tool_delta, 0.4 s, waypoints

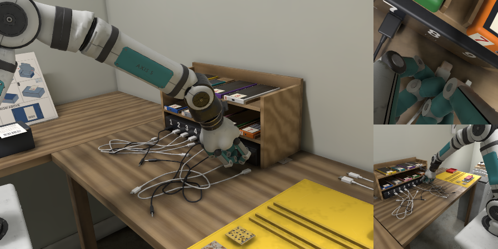R 93 444 899, 33 89 31, 31 21 -93, 14, tips 0 -16 133, -21 7 90, 9 13 131, 14 0 115, 10 -10 116. Base. Camera 459, -2 34 94, 100 7 0

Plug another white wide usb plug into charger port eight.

R496526489493503513486t500505496i501500502m496495495r499495495l503505495 B500500500
